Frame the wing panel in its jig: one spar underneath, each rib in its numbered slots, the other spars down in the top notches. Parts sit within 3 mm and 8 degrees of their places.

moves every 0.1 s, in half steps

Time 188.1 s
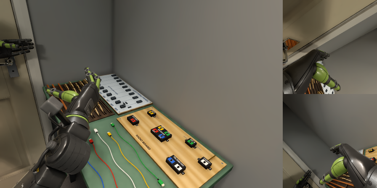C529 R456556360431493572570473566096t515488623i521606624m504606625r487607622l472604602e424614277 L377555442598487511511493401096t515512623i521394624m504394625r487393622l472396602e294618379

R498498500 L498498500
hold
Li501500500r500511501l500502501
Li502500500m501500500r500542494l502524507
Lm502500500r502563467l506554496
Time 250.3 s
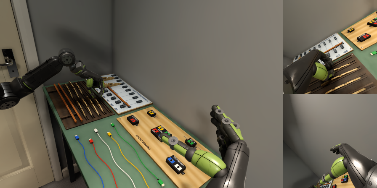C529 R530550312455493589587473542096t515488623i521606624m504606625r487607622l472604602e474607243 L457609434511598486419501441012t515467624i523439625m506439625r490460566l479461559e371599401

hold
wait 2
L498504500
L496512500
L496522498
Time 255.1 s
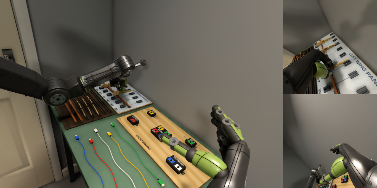C529 R530550312455493589587473542096t515488623i521606624m504606625r487607622l472604602e473607243 L487610455513598513556503417001t516461624i522444624m505445623r490460566l479461559e428585394

hold
hold
L498498500
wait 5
L498500502
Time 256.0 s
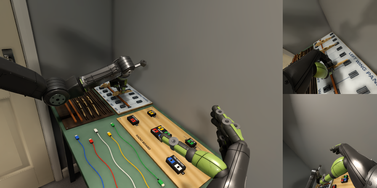C529 R530550312455493589587473542096t515488623i521606624m504606625r487607622l472604602e474607243 L487610455513598513556503417001t516461624i522444624m505445623r490460566l479461559e428585394

hold
L496498500
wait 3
L498498500
hold
hold
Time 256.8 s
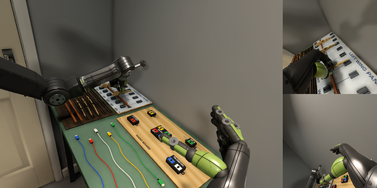C529 R530550312455493589587473542096t515488623i521606624m504606625r487607622l472604602e474607243 L486611455513598513556503417001t516461624i522444624m505445623r490460566l479461559e428585394

L498500500496506496500
L498504500492510492500
L496504500494508494500
hold
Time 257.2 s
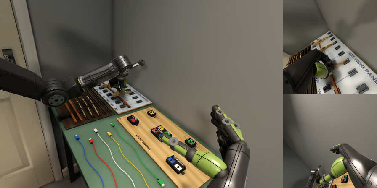C529 R530550312455493589587473542096t515488623i521606624m504606625r487607622l472604602e474607243 L487611454518598508552498414001t516461624i522444624m505445623r490460566l479461559e426587394

L498500500496500502500
L498500500496500504500
L498502500498500504500
L498502502498498504500
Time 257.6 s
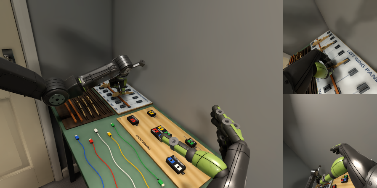C529 R530550312455493589587473542096t515488623i521606624m504606625r487607622l472604602e474607243 L487612454515599506551497414001t516461624i522444624m505445623r490460566l479461559e427586395

L500502504498500500500
L500502502500504498500
L496504502502504498500
L494502502502504496500
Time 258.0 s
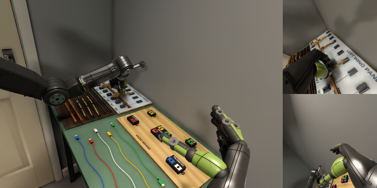C529 R530550312455493589587473542096t515488623i521606624m504606625r487607622l472604602e474607243 L487613455515599506550497414001t516461624i522444624m505445623r490460566l479461559e426586395

L494502500502502496500
L494504498502500496500e488506504
L496504498504498496500
L498504498504498496500m500502499
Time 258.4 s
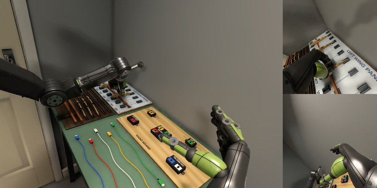C529 R530550312455493589587473542096t515488623i521606624m504606625r487607622l472604602e473607243 L486614455518598508550498413001t516461624i522444624m505446622r490460566l479461559e424588395

L498504498502498496500
L498504498502500496500
L498502500
hold
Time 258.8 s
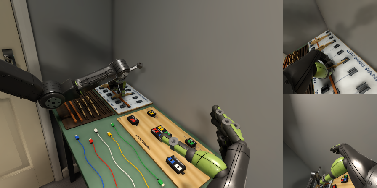C529 R530550312455493589587473542096t515488623i521606624m504606625r487607622l472604602e473607243 L487615455521597510550498413001t516461624i522444624m505446622r490460566l479461559e423589394

hold
Lt500497499
Lt500499500i500501500m500501500
L498498500t500501500i500499500m500499500
L498496500t500502500i500498500m500498500
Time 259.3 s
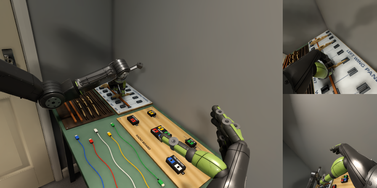C529 R530550312455493589587473542096t515488623i521606624m504606625r487607622l472604602e473607243 L487615455521597509550498413002t516462624i522444624m505445623r490460566l479461559e423589394

L498486500i500498500m500498500
L496474500
L486458502500506500500t500504500i501500501m500499501
L472450506500516502500i501499501m501498502
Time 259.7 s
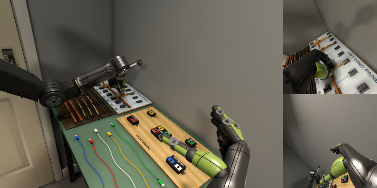C529 R530550312455493589587473542096t515488623i521606624m504606625r487607622l472604602e473607243 L486610455521597509549498413006t516464624i522442624m505443623r490460566l479461559e423588395

L452460512502530504500i501499501m501497502
L434476516502542504500i501498501
L424490519502548504500m500498501
L422496519502550506500
